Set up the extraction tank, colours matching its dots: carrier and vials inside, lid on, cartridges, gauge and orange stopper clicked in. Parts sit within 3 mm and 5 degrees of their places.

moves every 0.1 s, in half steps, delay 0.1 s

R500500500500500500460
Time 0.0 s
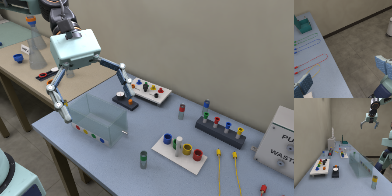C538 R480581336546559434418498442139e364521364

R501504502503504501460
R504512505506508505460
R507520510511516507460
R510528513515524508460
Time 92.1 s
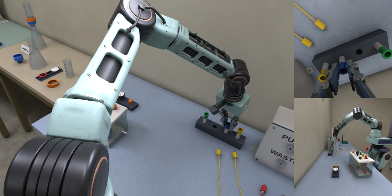C538 R586655399521596521430500571020e494546372

Re487526510
R500500500e483532512
R500486500e483516507
R500468500
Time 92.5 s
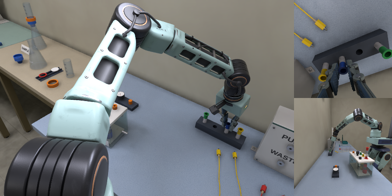C538 R586654398521596520429500571020e492551374

R500458500
R497454499500498500500
R481448500500492500500
R456444499500484500500
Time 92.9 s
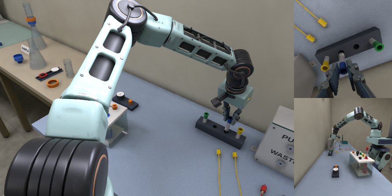C538 R585645398521596521429500570020e490548374

R430444499500478500500
R411452496499474503500
R403458497499472503500
R398462496498472501500
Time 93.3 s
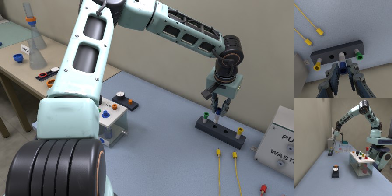C538 R570634398517595525418500557020e479536371

R394466497498472501500
R396470497498474501500
R394472497499472503500
R394472497499472503500e430462457
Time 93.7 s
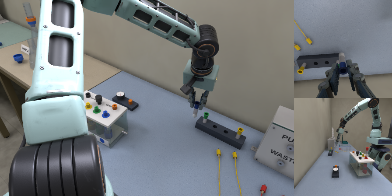C538 R547626397512595527408501539020e462524364

R396472497499472503500e431466454
R394472497498472501500
R396474497498474501500
R394474497499472503500
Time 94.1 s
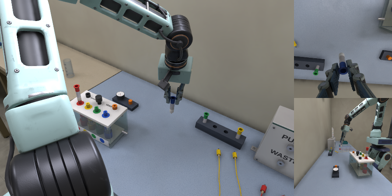C538 R525620396506596529402501520020e447516353

R396472497499472503500
R396472497501472502500
R395474499500474500500e448480433
R396476497500474500500e448486434
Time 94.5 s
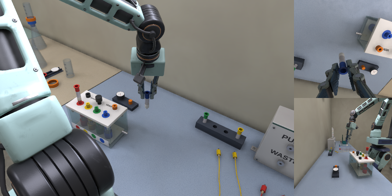C538 R502614396500595530400500499020e435509338

R394480497498472501500e456488434
R396484497499472503500e463490436
R397492499499474503500e468496443
R403502499501476502500e472498452
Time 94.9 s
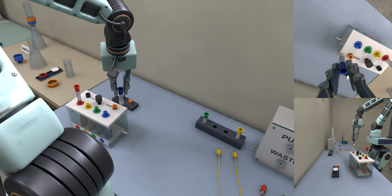C538 R479609395494596529402501479020e424506323

R429520499501480502500
R464534499501488502500
R491528499501494502500
hold
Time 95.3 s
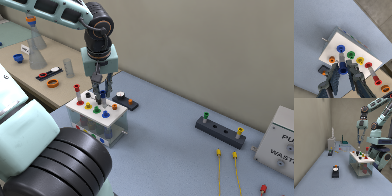C538 R466614394490596528405500467020e420507318

R500500500500500500500
hold
hold
R501502502
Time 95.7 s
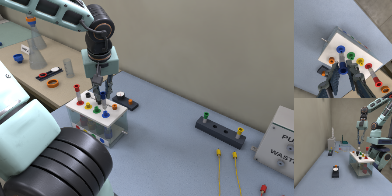C538 R466615394490596528406500467020e420507318

R499506504
R499510504502500499500
R499510503
R500510500
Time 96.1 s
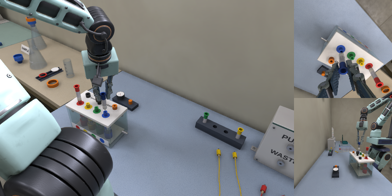C538 R466616395490595528406500467020e420507319

R500514500
R500514500
R500510500
R499512498
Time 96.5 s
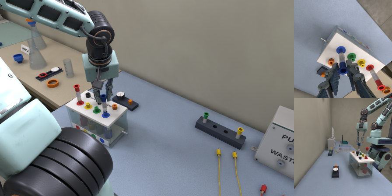C538 R466618395490595529406500467020e420508321

R499514498
R499516498
R499520498
R499522498
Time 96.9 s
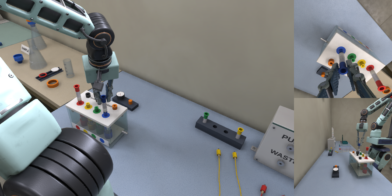C538 R466619395490595529406500467020e421508321

R499526496
hold
hold
hold
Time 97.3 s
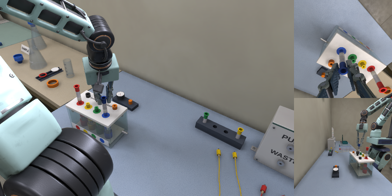C538 R466620395490595530406501467020e421508321

R497508499
R498500501
R500498500
hold
hold
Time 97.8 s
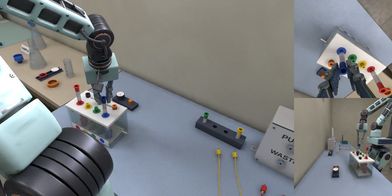C538 R466620395491595529406501467020e420508321

R500500500500500500510
R500500500500500500508
hold
hold
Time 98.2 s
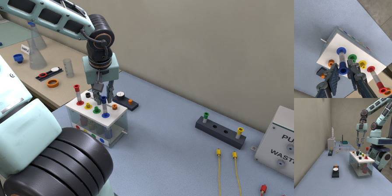C538 R466620395490595529406500467029e421508322

R500496500
R501480497503500501500
R506460494503502501500e500488473
R532448490502510499500e503488476
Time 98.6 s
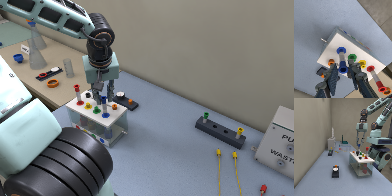C538 R466619395490595529406500467028e421507320

R559452488500518500506e510488493
R587474490498524501500
R606496492498528501500
R614510496500530500500
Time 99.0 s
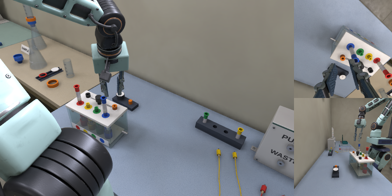C538 R478609393493595531402500478034e424505319

R614516496499530498500e542510568
R610520495499528498500e542518573
R608524498499528498500
R610526497499530498500
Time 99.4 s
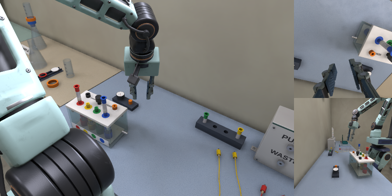C538 R503612392500595531400500500034e434506334

R610524497500530500500
R610524495500530500500
R610524497499530498500e561538563
R612524496499530498500e563542562
